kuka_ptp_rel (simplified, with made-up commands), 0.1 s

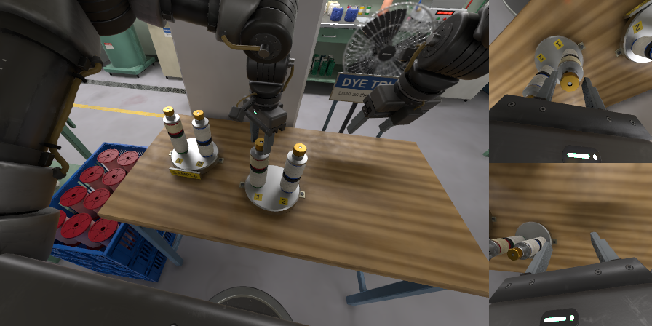R joints 138 31 -125 113 -58 16 -24, 546 -219 273, 33 9 -94, 26 -97 0, 74. L joints 123 4 -111 96 -69 31 134, 500 41 216, 0 0 -100, 73 68 0, 47. Torso joints 665. Base. Head 11 49. Camera 127 15 558, 65 12 -75, 19 -98 0

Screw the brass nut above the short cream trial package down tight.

R: PTP_REL {A1 -0.02, A2 0.03, A3 -0.01, A4 0.06, A5 0.02, A6 -0.07, A7 0.03}
L: PTP_REL {A1 0.56, A2 -0.17, A3 -0.95, A4 0.24, A5 1.17, A6 0.38, A7 0.42}
